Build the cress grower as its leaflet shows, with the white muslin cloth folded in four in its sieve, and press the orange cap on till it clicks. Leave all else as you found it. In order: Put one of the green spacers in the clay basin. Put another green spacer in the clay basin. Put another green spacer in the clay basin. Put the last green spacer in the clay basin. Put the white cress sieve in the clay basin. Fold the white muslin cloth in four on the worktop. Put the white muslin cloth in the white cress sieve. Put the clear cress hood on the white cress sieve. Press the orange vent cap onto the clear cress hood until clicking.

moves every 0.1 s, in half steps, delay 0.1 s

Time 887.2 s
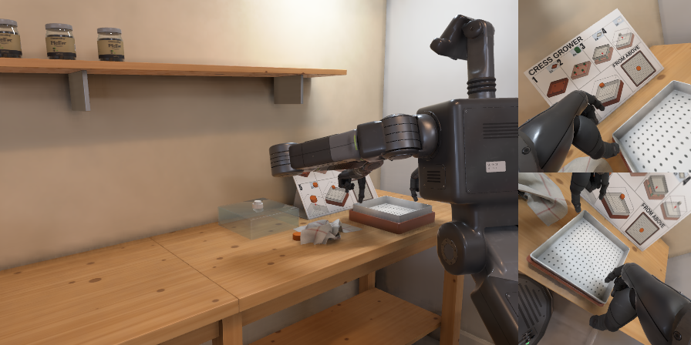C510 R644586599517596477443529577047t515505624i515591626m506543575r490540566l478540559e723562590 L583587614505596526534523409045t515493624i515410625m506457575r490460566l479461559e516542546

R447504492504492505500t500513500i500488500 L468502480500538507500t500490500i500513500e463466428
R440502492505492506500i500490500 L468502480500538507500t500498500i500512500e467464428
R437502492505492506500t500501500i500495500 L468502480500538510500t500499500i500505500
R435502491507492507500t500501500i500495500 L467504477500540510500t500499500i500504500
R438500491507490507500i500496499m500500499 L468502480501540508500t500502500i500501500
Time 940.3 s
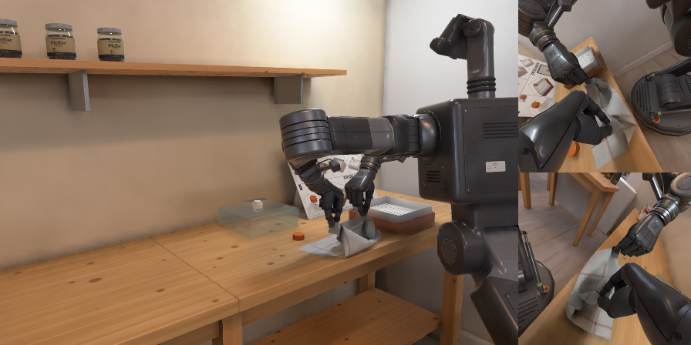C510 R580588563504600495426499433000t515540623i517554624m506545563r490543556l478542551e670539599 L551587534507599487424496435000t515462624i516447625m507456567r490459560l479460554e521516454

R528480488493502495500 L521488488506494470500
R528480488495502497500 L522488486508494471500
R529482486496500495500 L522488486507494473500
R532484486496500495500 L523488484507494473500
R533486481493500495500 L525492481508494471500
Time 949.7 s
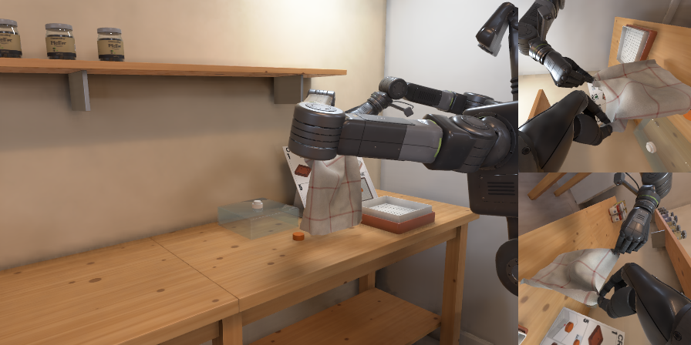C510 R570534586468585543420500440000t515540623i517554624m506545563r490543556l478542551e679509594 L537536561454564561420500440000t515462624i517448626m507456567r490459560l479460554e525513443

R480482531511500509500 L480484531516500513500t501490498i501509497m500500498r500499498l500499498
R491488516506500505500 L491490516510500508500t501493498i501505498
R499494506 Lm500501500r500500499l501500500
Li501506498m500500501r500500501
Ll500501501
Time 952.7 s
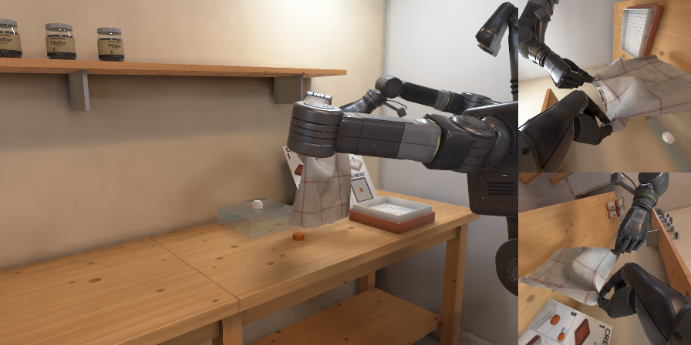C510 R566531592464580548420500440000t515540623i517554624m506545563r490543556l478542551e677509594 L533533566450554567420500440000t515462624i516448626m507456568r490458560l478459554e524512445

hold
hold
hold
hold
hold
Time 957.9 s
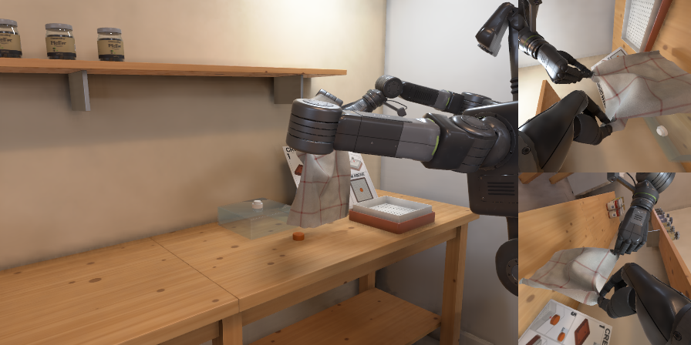C510 R566531592464580548420500440000t515540623i517554624m506545563r490543556l478542551e677509594 L533533566439555558431500428000t515462624i516448626m507456568r490458560l478459554e524510448

L504496502501464502500
L505496504500466500500i501507498
L505496504500466500500i501506498e501476548
L505498504500464500500
L506496501501464502500
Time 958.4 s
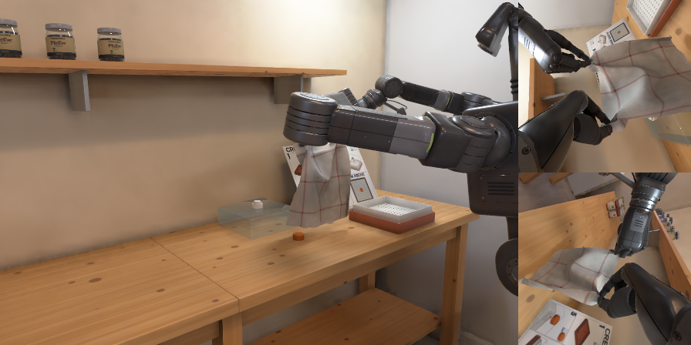C510 R566531592464580548420500440000t515540623i517554624m506545563r490543556l478542551e677509594 L532533566425554537456500410000t515462625i517448626m507456568r490458560l478459554e524507458

L506496501500468500500t501492498i501506498
L504496502500474500500
L504496502500480500500
L503498501499488503500t501491498
hold
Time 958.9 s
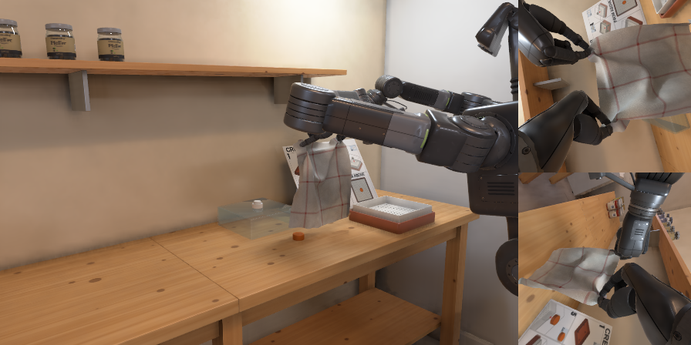C510 R566531592464580548420500440000t515540623i517554624m506545563r490543556l478542551e677509594 L533533566418554517481501402000t515463625i517449625m507456568r490458560l478459554e525502469

hold
hold
hold
hold
hold
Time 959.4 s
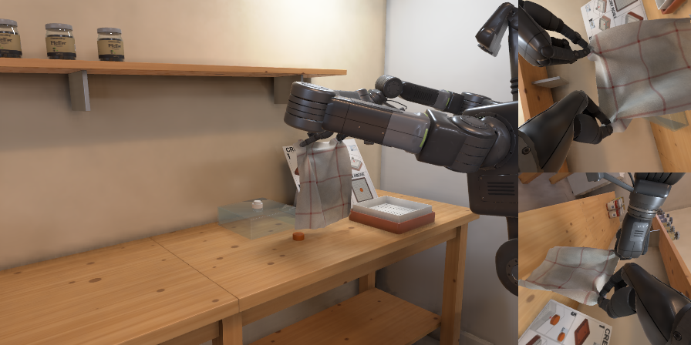C510 R566531592464580548420500440000t515540623i517554624m506545563r490543556l478542551e677509593 L533533566417554515483500402000t515463625i517449625m507456568r490458560l478459554e525502470

hold
hold
hold
hold
hold
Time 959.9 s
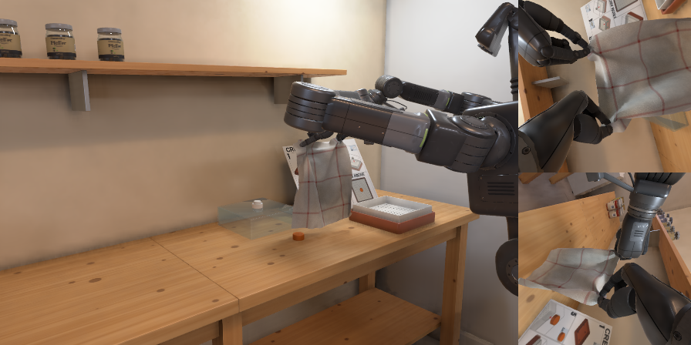C510 R566531592464580548420500440000t515540623i517554624m506545563r490543556l478542551e677509594 L533533566417554515482500402000t515463625i517449625m507456568r490458560l478459554e525502470

hold
hold
Li501507498
hold
hold
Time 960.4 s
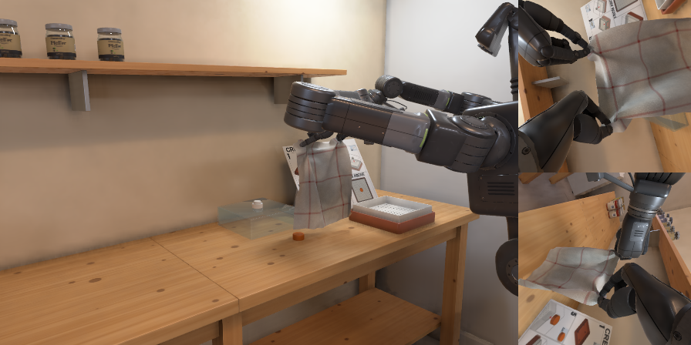C510 R566531592464580548420500440000t515540623i517554624m506545563r490543556l478542551e677509594 L533533566417554515482500402000t515462625i517449625m507456568r490458560l478459554e525502470

hold
hold
hold
hold
hold
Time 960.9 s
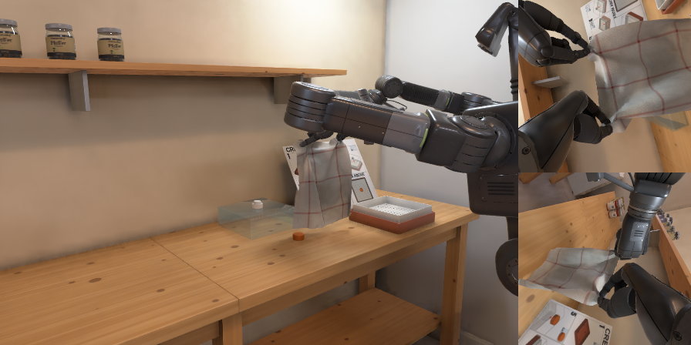C510 R566531592464580548420500440000t515540623i517554624m506545563r490543556l478542551e677509594 L533533566417554515482500402000t515462625i517448626m507456568r490458560l478459554e525502470

hold
hold
hold
hold
hold
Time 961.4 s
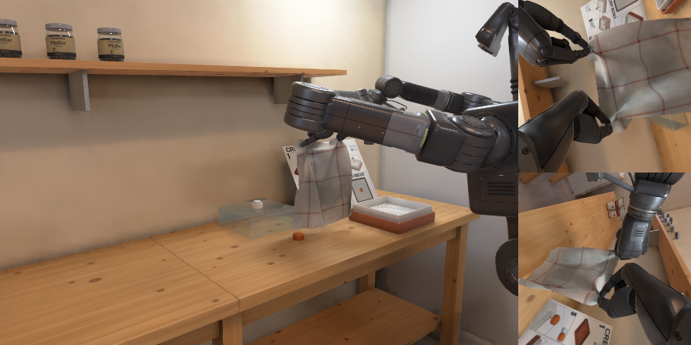C510 R566531592464580548420500440000t515540623i517554624m506545563r490543556l478542551e677509594 L533533566417554515482500402000t515462625i517448626m507456568r490458560l478459554e525502470

hold
hold
hold
R510518510 L511504512
R515538521e518522509 L516510523
R519552528e520530511 L519514531
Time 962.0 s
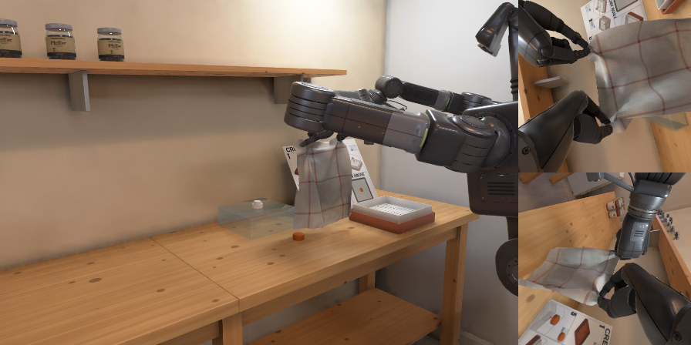C510 R567532592464580548420500440000t515540623i517554624m506545563r490543556l478542551e677510594 L533533567417554515483500402000t515462625i517448626m507456568r490458560l478459554e525502471

R516548523e517526508 L514512527500500500500
R502534506 L501510509
R488522489 L490506490
R479516476 L480504478
R476514473 L476504475
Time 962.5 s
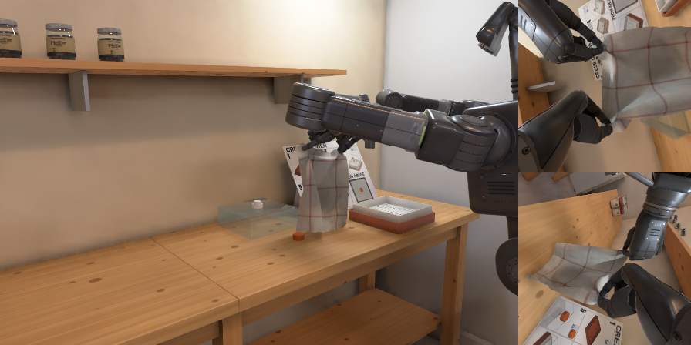C510 R568543596464580548420500440000t515540623i517554624m506545563r490543556l478542551e680515595 L534536571417554515483500402000t515462625i517448626m507456568r490458560l478459554e526503476

R480512475 L480510478
R489510476 L488514479
R501508480 L499524484
R509508482 L508530487497502499500
R516508484 L513528487492504496500
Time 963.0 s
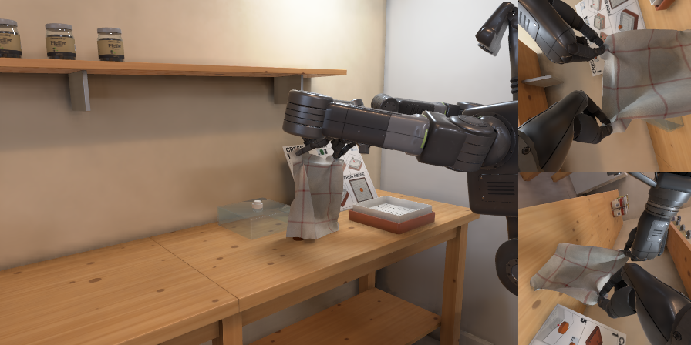C510 R563547590464580548420500440000t515540623i517554624m506545563r490543556l478542551e675516594 L530540566417554515482500402000t515462625i517448626m507456568r490458560l478459554e524506469

R518506483 L515520483487506495500e500494493
R518506483 L516516481484506494500
R516506481 L516514481482508495500
R515506483 L516514481483508492500
R516506484 L516514481483508492500
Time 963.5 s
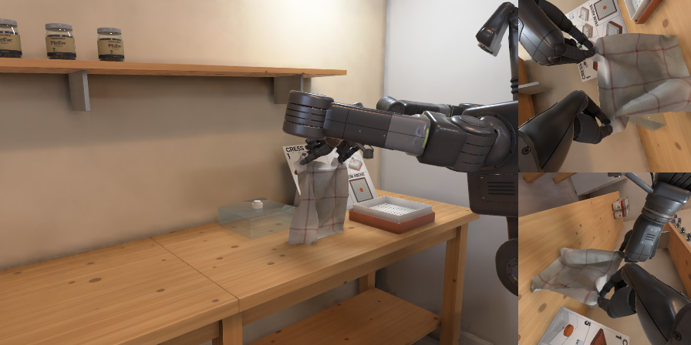C510 R567549586464580548420500440000t515540623i517554624m506545563r490543556l478542551e678517595 L533547562420559513477490403000t515462625i517448626m507456568r490458560l478459554e524506467

R518506483e509498503 L516514481484508494500
R518506483e509496503 L516514481484506494500
R516506484 L516514481484506494500
R514506485 L513512484484506494500
L510506490
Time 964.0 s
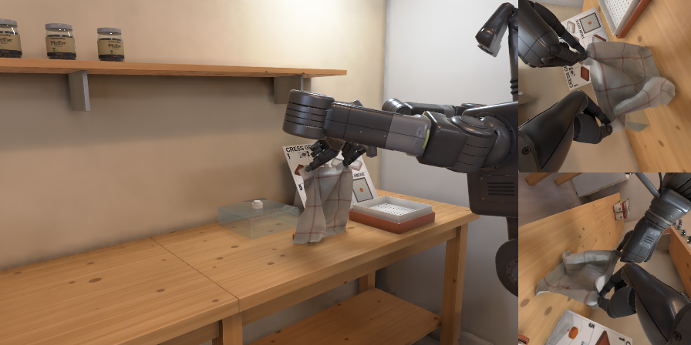C510 R570551581464580548420500440000t515540623i517554624m506545563r490543556l478542551e680517596 L536551557424565509470477407000t515462625i517448626m507456568r490458560l478459554e524506466

L505500497
hold
R503498498
hold
hold
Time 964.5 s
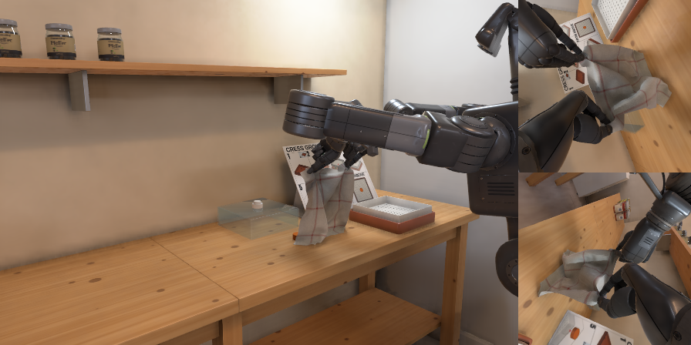C510 R571552580464580548420500440000t515540623i517554624m506545563r490543556l478542551e681517596 L537553556425566507468474409000t515462625i517448626m507456568r490458560l478459554e524506465

hold
hold
hold
hold
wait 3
R499478503 L501480502507498503500
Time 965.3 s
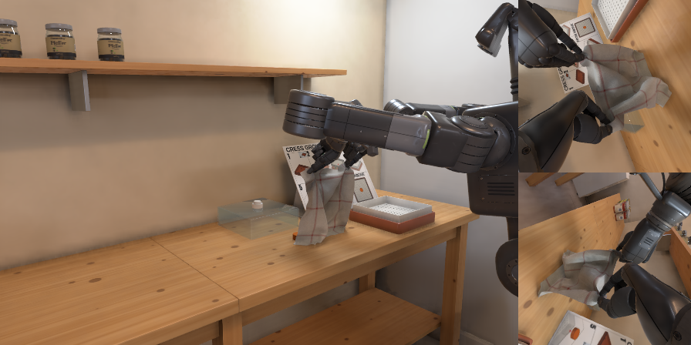C510 R571552580464580548420500440000t515540623i517554624m506545563r490543556l478542551e681517596 L537553556425566507468474409000t515462625i517448626m507456568r490458560l478459554e524506465

R497460507 L499460503515494507500
R496442508 L499444506523490509500
R496438508 L497440507526488509500e504486499
R494434509 L497436509526488509500e506480501
R494436509 L498436508524490510500e503486501
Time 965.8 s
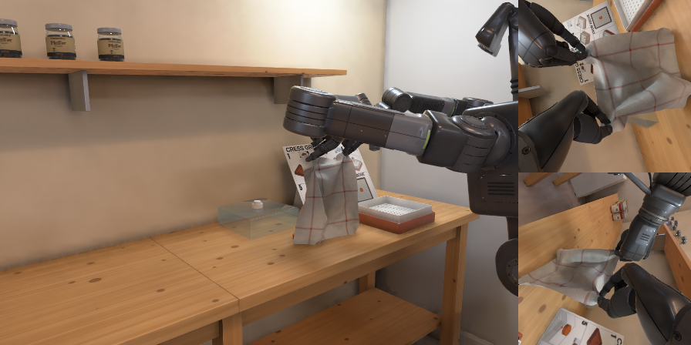C510 R570541582464580548420500440000t515540623i517554624m506545563r490543556l478542551e680513595 L536541557421560512476488404000t515462625i517448626m507456568r490458560l478459554e524504464

R496448508 L499448506520492508500e504490502
R497456507 L499458506516492506500e501496504
R501474502 L499476503e501498504
R503488501 L501490502504498502500e501496502
hold
